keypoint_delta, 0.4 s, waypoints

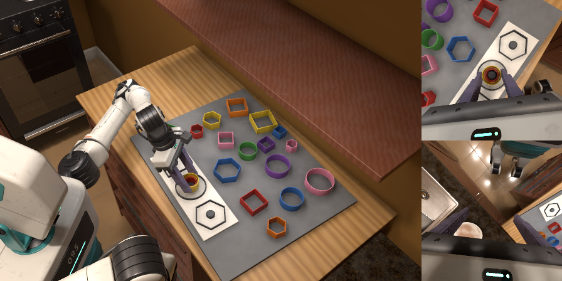R -94 738 207, 0 100 0, 21 0 98, 128. L -67 957 677, 36 93 -10, -26 0 -96, 53. Base. Camera 1911, 0 75 66, 100 0 0

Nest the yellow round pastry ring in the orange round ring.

L500509500496500486504500515 B500500500
